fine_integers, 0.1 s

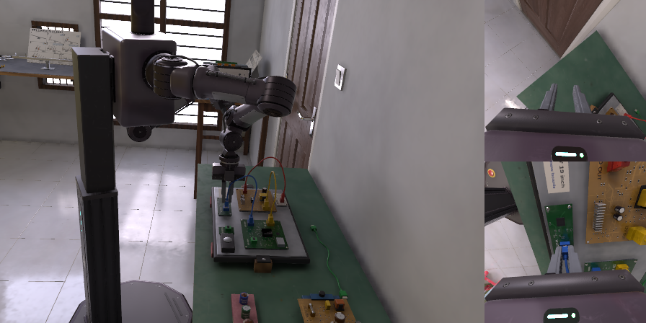R 280 -222 87, -6 -15 -99, 92 -39 0, 11. L 471 148 243, 47 -4 -88, 34 -91 23, 30. Base. Camera -308 -1315 768, 46 79 -40, 88 -47 9
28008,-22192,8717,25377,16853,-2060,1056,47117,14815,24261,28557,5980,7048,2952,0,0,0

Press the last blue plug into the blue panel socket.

28000,-22230,8148,25445,16871,-1960,10,47151,14805,24249,28567,5978,7046,2952,2,8,1
